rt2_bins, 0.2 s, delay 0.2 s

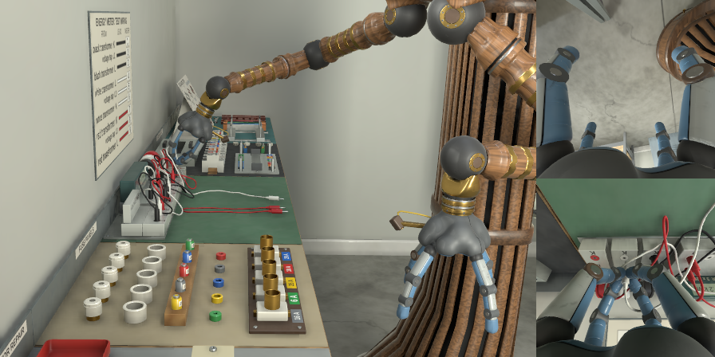R 794 -402 89, 49 1 -87, 61 71 35, 9, tips 0 -13 177, 13 0 177, 2 15 177, -15 -2 177. L 158 597 51, 0 0 -100, 45 -89 0, 195, tips 0 110 179, 110 0 179, 0 -110 179, -110 0 179. Base. Camera 550 1700 576, -3 -97 -25, -100 3 3

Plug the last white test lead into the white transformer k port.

0 126 127 127 128 128 128 255 128 128 128 128 128 128 128 128 128 128 128 128 128 128 128 128 128 128 0 128 128 128 128 128 128 128 128 128 128 128 128 128 128 128
